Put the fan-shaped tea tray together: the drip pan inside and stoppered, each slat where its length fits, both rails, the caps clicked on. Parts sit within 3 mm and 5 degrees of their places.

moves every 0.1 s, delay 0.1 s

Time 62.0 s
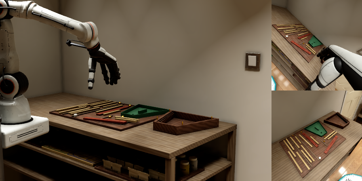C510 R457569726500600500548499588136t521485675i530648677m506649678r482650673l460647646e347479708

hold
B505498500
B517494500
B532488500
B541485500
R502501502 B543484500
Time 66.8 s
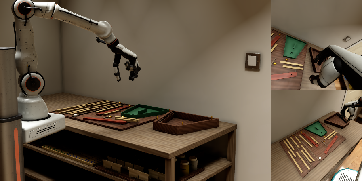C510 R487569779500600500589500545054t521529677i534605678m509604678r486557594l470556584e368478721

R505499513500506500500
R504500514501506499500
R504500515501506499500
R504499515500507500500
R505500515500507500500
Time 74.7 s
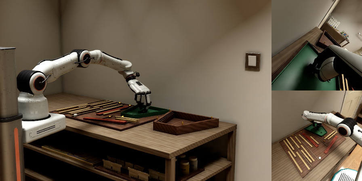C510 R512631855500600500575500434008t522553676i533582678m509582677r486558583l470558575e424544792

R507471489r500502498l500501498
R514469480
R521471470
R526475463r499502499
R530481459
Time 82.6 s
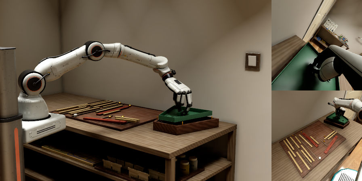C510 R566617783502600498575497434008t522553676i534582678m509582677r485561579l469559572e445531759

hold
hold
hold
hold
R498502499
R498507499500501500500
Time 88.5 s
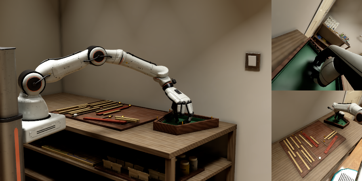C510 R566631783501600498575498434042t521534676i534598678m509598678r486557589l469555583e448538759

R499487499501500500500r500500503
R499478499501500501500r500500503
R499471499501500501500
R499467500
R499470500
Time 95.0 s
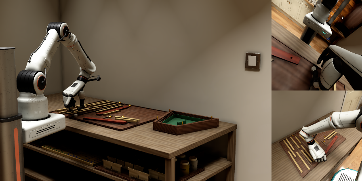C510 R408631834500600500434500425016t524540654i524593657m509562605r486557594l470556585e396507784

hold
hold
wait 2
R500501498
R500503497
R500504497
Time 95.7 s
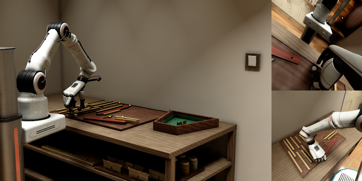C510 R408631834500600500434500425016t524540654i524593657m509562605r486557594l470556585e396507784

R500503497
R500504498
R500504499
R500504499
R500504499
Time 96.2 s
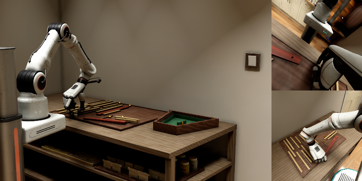C510 R408634833500600500434500425016t524540654i524593657m509562605r486557594l470556585e396508785

R500505499
R500505499
R500504499
R500504499
R500504499
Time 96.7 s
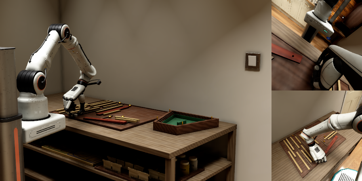C510 R408637833500600500434500425016t524540654i524593657m509562605r486557594l470556585e397509786

R500504499
R500504499
R500499499
R501498499
Ri500501501
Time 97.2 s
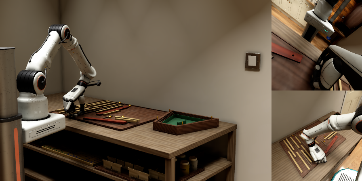C510 R408638833500600500434500425016t524540654i524593656m509562605r486557594l470556585e397510787

hold
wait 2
R499499499t500505500i500496500
R498498499i500495500
Ri500495500
Rt500502500i501495500
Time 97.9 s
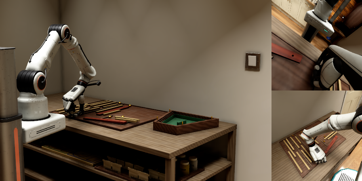C510 R408638833500600500434500425010t524544654i525590657m509562605r486557594l470556585e397510786

Ri501495500
Rt500502500i501495500
Rt500503500i500495500
Rt500500499i500499499
Rt500502499i500497498m500500497r500500497l500500497
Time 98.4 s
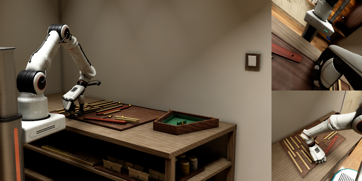C510 R408638833500600500434500425006t524546655i525585657m509562605r486557594l470556585e397509786

Rt501504498i501496497m500500495r500500496l501501496
Rr500500496
Rt501505498i501495498m500500495r500500496l501501496
Rm500500496r500500496
Rt500505499m500500496r500501496l501501497
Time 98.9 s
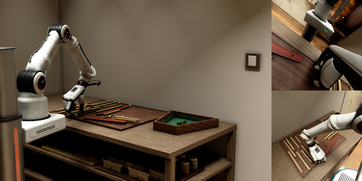C510 R408638833500600500434500425005t525546654i526584656m509562599r486557588l470557579e397509786

Rm500500496r500501496l500501497
R500495499m500500496r500501496l500501497
R501490499m500500496r499501496l500501497
R505483498m500501496r499501496l500501497
R510477495500499500500
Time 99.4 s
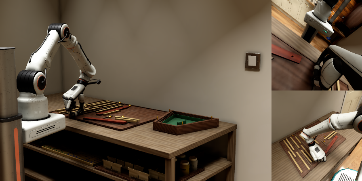C510 R408636833500600500434500425005t524546654i526584656m509562593r486558583l470558575e396509785

R521473491500497500500m500502498r500502498l500501498
R531472487500495500500
R540474482499494500500
R543478479499494499500
R545485476499493499500
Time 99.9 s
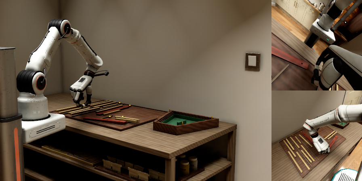C510 R423621827499600501440500420006t524546654i526584656m509564589r486560580l469560572e399503778

R545492474499492499500
R546497475499492499500
R545499476499493499500
R547500476499493499500
R547500477499493499500
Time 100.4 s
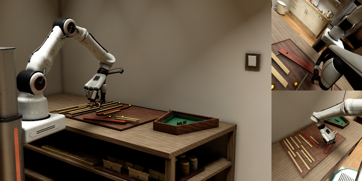C510 R448618814499600501452501412006t524547654i526584656m509564589r486560580l469560572e407502772

R547500477499492499500
R547500477499492499500
R546500477499493499500
R546500477499493499500
R547500477499492498500
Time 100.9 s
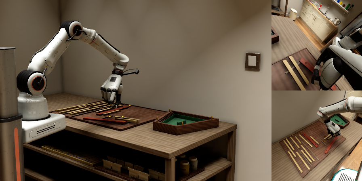C510 R473618802499600501464500407006t524547654i526584656m509564589r486560580l469560572e416505769

R546500477500492498500
R546500477500492499500
R547500477500492499500
R547500477499493498500
R547500477499493498500t501505498r499501499
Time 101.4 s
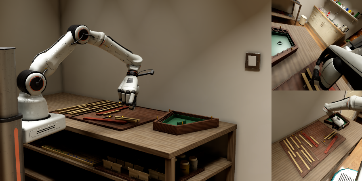C510 R499618789499600501478500402006t524547654i526584656m509564589r486560580l469560572e426510766

R547500477500492499500
R547500477500492499500
R546500477500493498500
R546500477500492498500
R546503477500492499500
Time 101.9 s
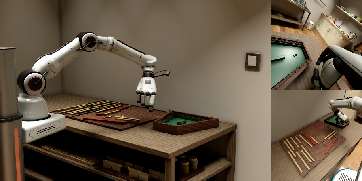C510 R524618777499600500491500400006t525547654i526584656m509564589r485561579l469560572e437520762

R546507478500492499500
R543514479500493498500
R538519482500494498500
R528523486500495498500
R517523492
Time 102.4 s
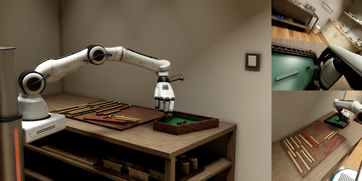C510 R546623767499600500503500400006t525547654i526584656m509564589r485561579l469560572e448536758

R508516497
R502510499500499499500
hold
hold
hold
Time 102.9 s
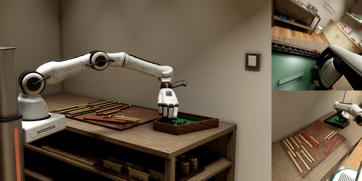C510 R550631764500600500506500400006t525547654i526584656m509564589r485561579l469560572e451544757

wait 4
R498499500
R497498501
hold
hold
R499500499
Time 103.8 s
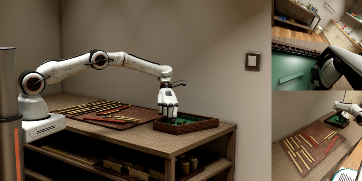C510 R550631765500600500506500400006t525547654i526584656m509564589r485561579l469560572e451543757

hold
R499501499
R499502500
R498503500
R498503500
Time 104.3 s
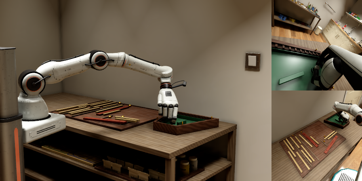C510 R550632765500600500506500400006t525547654i526584656m509564589r485561579l469560572e451543757

R499503500
R499504500
R499504500
R499503500
R499503500
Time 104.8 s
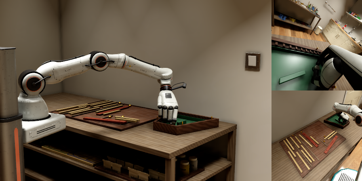C510 R550635765500600500506500400006t525547654i526584656m509564589r485561579l469560572e451545758

R499504499
R499499500
R498498500
hold
hold
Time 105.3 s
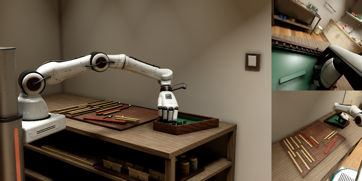C510 R550636765500600500506500400006t525547654i526584656m509564589r485561579l469560572e451545758

hold
hold
Rt501506498i501495499r500501500
R499498499t501511496i501490497m500499501r500500501l501499501
Rt502515494i502486494
R500501499t502515493i502486493
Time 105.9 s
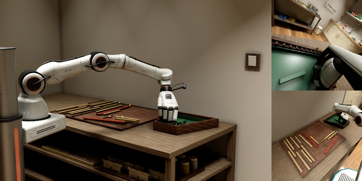C510 R550635765500600500506500400005t525547654i525583657m509563590r486561580l469559573e451545758

R499503499t502516493i503485493m500501499r500501499
R499505499
R499506499l500500499
R498508499
R498509499
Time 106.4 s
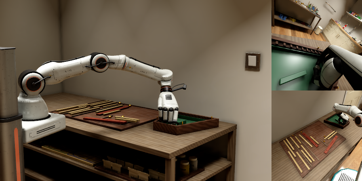C510 R551636765500600500506500400004t525548653i526583657m509564589r486561580l469559572e452546758

R499499500500500500500
Rt501514495i502484492
R499500499
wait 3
R498500499t501510497i502489495
Rt500502499i500497499
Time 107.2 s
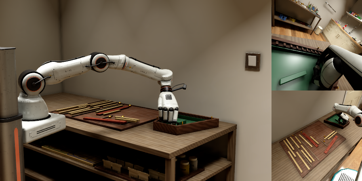C510 R551636765500600500506500400004t524548654i525583657m509564589r486561579l468559572e451546758

Rt500499500i500501500
R498500499t500499500i500501500
Rt500499500i500502500
Rt500498500i500502500
Rt500497500i499503500
hold
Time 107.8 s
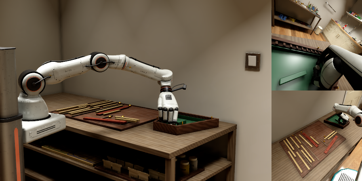C510 R551637765500600500506500400009t524545654i525586657m509564589r486561579l468559572e451546758

Rt500499500m500499502r500499501l500499501
Rt500501500i500501499m500499507r500498506l501498505
R498497500m500499508r500498505
R498492499t500501501m500500509r500498508l501498508
R498488499m500500508r500500506
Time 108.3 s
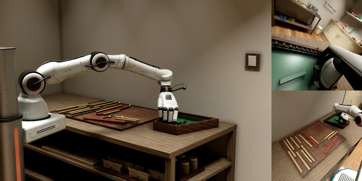C510 R550636765500600500506500400010t524544654i525589657m509563597r486559585l469557577e451545758

R497487498m500498506r500500505l500500504
R497488498m500499504r500500503l501500502
R498492499r500500503l501500502
R498497500501500501500m500501502r500499502l501500502
R499499500r500499502
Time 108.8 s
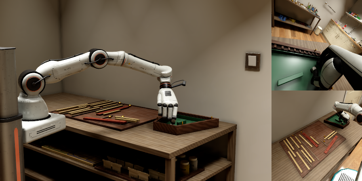C510 R550631764500600500506500400010t524544655i525589657m509561604r486558592l470556583e450541757

R499499499500500500500
Rt500504500i501496500
Rt500505500i501495500
Ri501495500
Rt500503500i500495500
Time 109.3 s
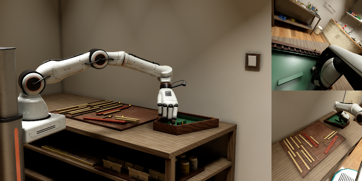C510 R550631764500600501506501400004t525548655i526585657m509562606r486557593l470556584e451542757

Rt500502500i500495500
Rt500503500i500495500
Rt500503500i501495500
Rt500504500i501495500
Rt500504500i501495500
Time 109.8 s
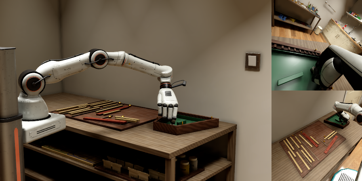C510 R550631764500600501506501400000t525552655i526578657m509562606r486557593l470556584e451542757

Rt500504500
R499499500t500504500
R499502500t500505500
R499504500t500502498i500497498m500500499
R499505500t500502498i500496498m500500496r500500497l501500498
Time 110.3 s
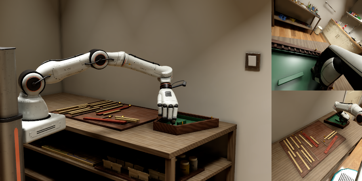C510 R550632764500600501506501400000t524557655i527575658m509562606r486557593l470556584e451542757

R499504500m500499495r500500496l501500496
R498505499m500500495r500500496
R498507499t501505498i501495498m500500496r500500496l500501497
R498508500t501508497i501493497m500500496r500500496l500501497
R498510500m500500496r500501496l501501497
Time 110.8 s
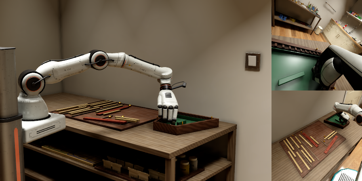C510 R550634764500600501506501400000t524557654i527573655m509562599r486557588l470557579e451543757

R497512499m500500496r500501496l501501497
R497514499m500500496r500501496l500501497
R497516499m500500496r499501496l500501497
R497518499m500500496r499501497l500501497
R497521499m500501497r499502498
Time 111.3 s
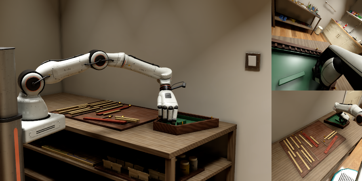C510 R550634764502600501506501400000t524557653i527572654m510562592r486559582l470558574e451543757

R497523499m500502498r500502498l500501498
R496525499
R495527499r500502499
R501501500500500500500
hold
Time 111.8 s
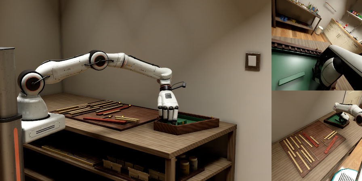C510 R551634764503600501507501400000t524557652i527572653m510564589r486561580l469560572e451544757

hold
hold
hold
hold
R497498500
R496491503500499501500t501504498i500497498m500499502r500499502l501499502
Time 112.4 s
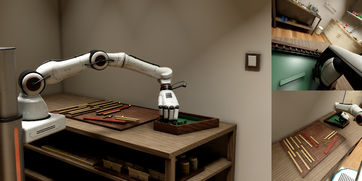C510 R552634765503600501507501400000t524557654i527573656m510564589r486561579l469560572e451543757

R492480511499497500500t501498499i500505499m500497506r500497505l502496504
R487469520499495500500t501492500i499511500m499496511r500495509l501497510
R481468531498493500500t500491501i498511501m499499512r500497510l500498506
R478474538498491500500l500499504
R475484543498490500500m500502505r500501505l500500502
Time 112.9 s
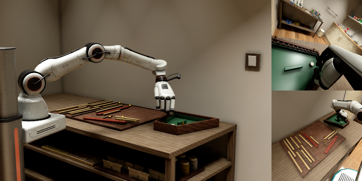C510 R546622775502600500516499401002t524549654i525584656m509561602r486557590l469556580e446534760

R475491543498490500500t500499500r500500503l501500502
R474497543498489500500r500500502l501500503
R474499544498489500500
R474499545498489500500
R474499545498489500500l500500501
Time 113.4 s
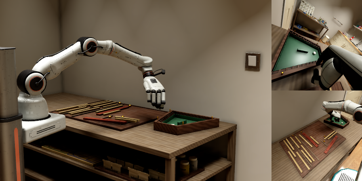C510 R534619797503600496533495406005t524548655i525586657m509562605r486557594l470555584e436527770

R474499543498490500500
R474499543499490500500
R475500543499489499500
R475500544499489499500
R474502544499489500500
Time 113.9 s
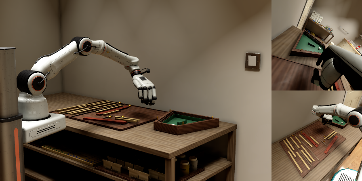C510 R519619824506600492554490416005t524548655i525586657m509562605r486557594l470555585e427527780

R474505544499489500500
R475512543499490499500
R476518541499490498500
R477520539499490499500
R480516534499491499500
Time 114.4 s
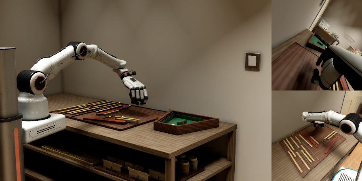C510 R506625847509599490569487429005t524548655i525586657m509562605r486557594l470555585e419534791

R486509524500494499500
R491504515501496500500
R496500506501498500500
hold
hold
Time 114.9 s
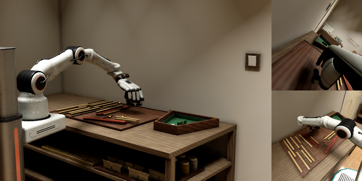C510 R500629857511599489574485435005t524548655i525586657m509562605r486557594l470555585e415540796

hold
hold
hold
R501499498
hold
hold
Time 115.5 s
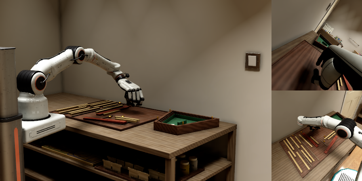C510 R501629857511599490574485435005t524548655i525586657m509562605r486557594l470555585e415540796

hold
B501502500
B502509500
B504519500
B507529500
B509538499
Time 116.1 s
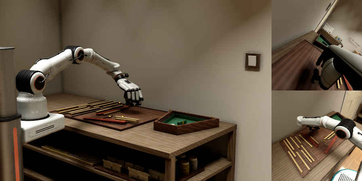C510 R499629859510599490574486435005t524548655i525586657m509562605r486557594l470555585e412540799

B511546499
B512552499
R499499499 B514557500
B515561500
B515564499
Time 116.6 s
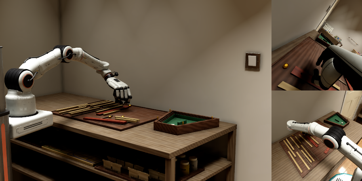C510 R478629877510599490574486435005t524548655i525586657m509562605r486557594l470555585e393540816

B515566499
B516566499
B516563500
B514559500
B513555499
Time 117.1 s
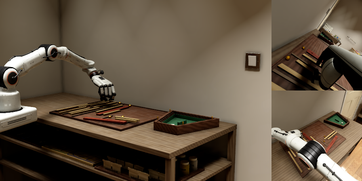C510 R454629899511599490574485434005t524548655i525586657m509562605r486557594l470555585e366540841

B512550499
B510542500
B508533500
B506524500
B503515500
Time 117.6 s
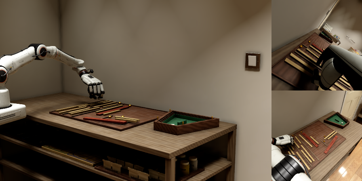C510 R433629918511599490574485434005t524548655i525586657m509562605r486557594l470555585e347540858

hold
hold
hold
hold
hold
